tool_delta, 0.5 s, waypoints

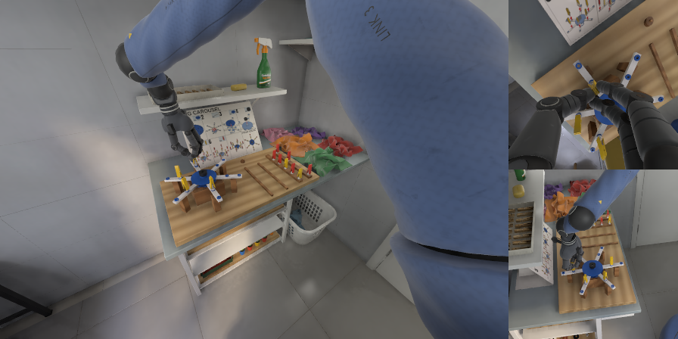R -259 351 605, 14 99 9, 99 -12 -12, 0, tips 0 -8 176, 15 14 178, -15 3 174. Base. Head -10 35. Camera 516, 0 58 82, 100 0 0

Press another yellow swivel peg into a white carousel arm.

R498499514t500514493i500480491m500495497 B500500500 E501500
